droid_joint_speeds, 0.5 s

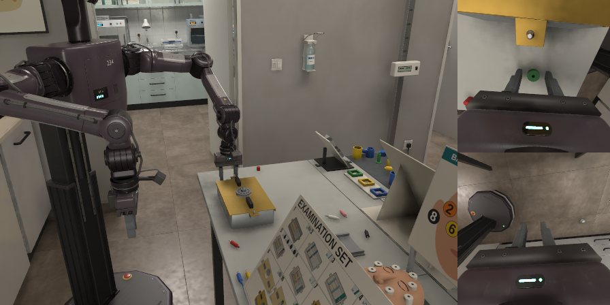R joints 105 64 -121 102 -72 3 -87, 454 -350 163, 0 0 -100, 54 -84 0, 28. L joints 80 47 -117 87 -56 -4 74, 468 278 15, -1 -1 -100, -83 -56 1, 48. Torso joints 856. Base. Camera 1015 -1010 709, -36 85 -38, 93 38 -3

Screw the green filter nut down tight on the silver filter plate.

[0.00, 0.00, 0.00, 0.00, 0.00, 0.00, 0.00, 0.75, 0.00, 0.00, 0.00, 0.01, 0.00, -0.01, 0.00, 0.92, 0.000, 0.000, 0.000, 0.000]
